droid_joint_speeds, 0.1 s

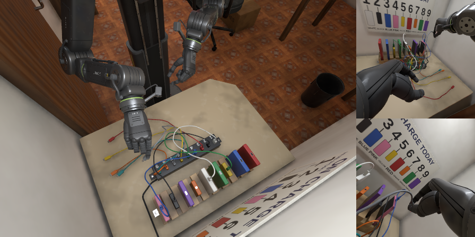R joints -2 30 -4 126 -14 -62 36, 517 -329 262, 49 -28 -83, 81 -20 55, 0, tips 15 31 104, 13 48 106, 5 38 53, -8 36 47, -19 35 43. L joints 0 13 -50 128 11 -64 65, 315 -116 204, -19 -72 -66, -98 16 10, 10, tips 13 -23 104, 13 -56 105, 5 -36 62, -8 -34 55, -18 -33 50. Torso joints 935. Base. Camera 671 -340 759, -35 25 -90, 57 82 1

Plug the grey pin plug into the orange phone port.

[0.90, -0.09, -0.34, -0.72, 0.76, -0.34, -0.22, 1.00, 0.000, 0.000, 0.000, 0.000, 0.000, 0.000, 0.000, 0.000, 0.000, 0.000, 0.000, 0.000, 0.000, 0.000, 0.000, -0.01, 0.00, -0.01, 0.02, -0.02, -0.02, 0.00, 0.87, 0.000, 0.000, 0.000, 0.000, 0.000, 0.000, 0.000, 0.000, 0.000, 0.000, 0.000, 0.000, 0.000, 0.000, 0.000, -0.003, 0.000, 0.000, 0.00]
